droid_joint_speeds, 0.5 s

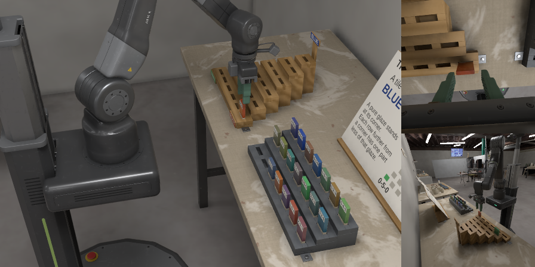R joints -26 36 102 0 43 26, 465 125 924, 0 0 -100, 1 -100 0, 45. Torso joints 487. Base. Camera 89 -1206 1802, 14 79 -59, 98 -20 -3

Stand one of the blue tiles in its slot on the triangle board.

[0.49, -0.17, 0.07, 0.00, 0.10, -0.49, 0.59, 0.000, 0.000, 0.000, 0.000]
